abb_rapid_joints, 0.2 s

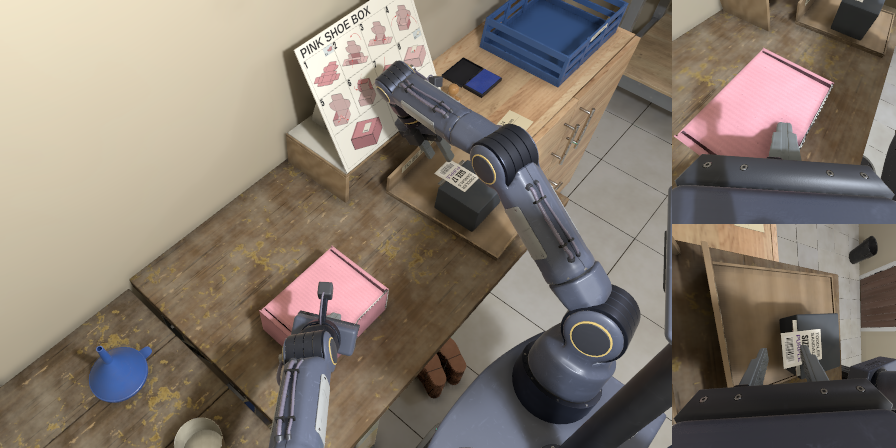R joints -3 57 -30 42 -16 102 71, 542 -384 114, -45 -27 -85, -88 -2 47, 46. L joints -129 -36 -111 122 -43 26 -23, 436 84 98, 31 -59 -74, -88 -47 0, 0. Torso joints 489. Base. Camera 81 467 1124, 40 -43 -81, -73 -68 0
T_ROB_R: MoveAbsJ [-3.4,56.7,-30.4,42.3,-16.5,102.5,70.5], vmax, fine, tool0;
T_ROB_R: g_MoveTo 45.7;
T_ROB_L: MoveAbsJ [-128.9,-35.6,-111.4,122.0,-42.5,26.4,-23.3], vmax, fine, tool0;
T_ROB_L: g_MoveTo 0.0;
Set_torso [488.6];
Set_base [0.0,0.0,0.0];

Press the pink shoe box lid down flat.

T_ROB_R: MoveAbsJ [-3.4,56.9,-30.3,42.2,-16.4,102.4,70.5], vmax, fine, tool0;
T_ROB_L: MoveAbsJ [-129.2,-35.7,-111.8,121.9,-42.7,26.5,-23.1], vmax, fine, tool0;
T_ROB_L: g_MoveTo 0.2;
Set_base [0.0,0.1,0.0];
